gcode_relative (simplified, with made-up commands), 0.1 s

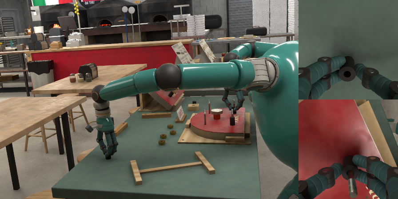R 322 -79 65, -3 1 -100, -100 0 3, 13, tips 0 -16 145, 12 14 147, -12 15 146. L 526 575 22, 0 0 -100, 99 -12 0, 11, tips 0 16 145, 12 -12 146, -12 -13 146. Base. Camera -493 1427 522, 65 -72 -22, -75 -66 -8

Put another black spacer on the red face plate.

T1 G91 G1 X-0.3 Y-0.4 Z2.4 A0.0 B0.0 C0.0 S18.4
T1 M100 (thumb) 0.0 -1.8 0.1
T1 M100 (index) 0.0 1.9 0.1
T1 M100 (middle) 0.0 1.8 0.1
T2 G91 G1 X0.0 Y0.0 Z2.5 A0.0 B0.0 C0.0 S0.0
T2 M100 (thumb) 0.0 -1.2 -0.5
T2 M100 (middle) 0.0 1.1 -0.5
